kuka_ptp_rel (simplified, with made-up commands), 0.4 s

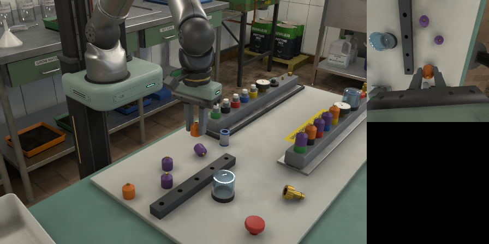R joints -3 37 -25 91 19 56 54, 585 -141 110, 1 0 -100, -99 -13 -1, 26. Torso joints 530. Camera 1079 -722 542, -59 65 -48, 74 68 0

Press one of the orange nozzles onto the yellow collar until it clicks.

PTP_REL {A1 -8.33, A2 -5.56, A3 2.08, A4 5.31, A5 -4.02, A6 -0.66, A7 0.36}
GRIP(0.0)
